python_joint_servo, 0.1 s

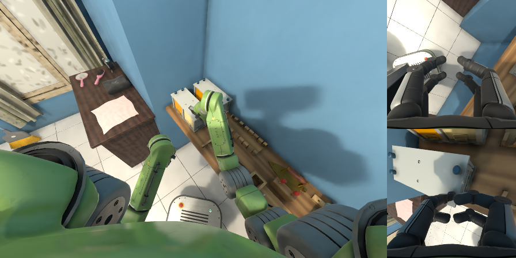R joints -28 4 45 77 140 118 -70, 568 60 983, 44 23 -87, -43 -79 -43, 0, tips 0 -1 147, 18 11 108, -18 11 108, -18 -11 108. L joints -11 -53 55 112 36 -128 -142, 331 191 885, 23 13 -97, 94 -27 19, 20, tips 19 18 147, 18 -18 147, -18 -18 147, -18 18 146. Torso joints 719. Base. Camera 96 11 1553, 54 9 -83, 17 -99 0
right.servo_j([-0.483, 0.066, 0.777, 1.347, 2.449, 2.060, -1.216])
right.gripper.move(0.000)
right.move_thumb(0.000, -0.001, 0.147)
right.move_index(0.018, 0.011, 0.108)
right.move_middle(-0.018, 0.011, 0.108)
right.move_ring(-0.018, -0.011, 0.108)
left.servo_j([-0.191, -0.929, 0.962, 1.952, 0.627, -2.232, -2.470])
left.gripper.move(0.020)
left.move_thumb(0.019, 0.018, 0.147)
left.move_index(0.018, -0.018, 0.147)
left.move_middle(-0.018, -0.018, 0.147)
left.move_ring(-0.018, 0.018, 0.146)
torso.move(0.719)
base.move(0.000, 0.000, 0.000)

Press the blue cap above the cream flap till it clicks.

right.servo_j([-0.486, 0.079, 0.790, 1.319, 2.427, 2.105, -1.238])
right.move_thumb(0.000, 0.002, 0.146)
left.servo_j([-0.190, -0.930, 0.966, 1.951, 0.631, -2.237, -2.469])
left.gripper.move(0.021)
left.move_index(0.018, -0.019, 0.146)
torso.move(0.718)
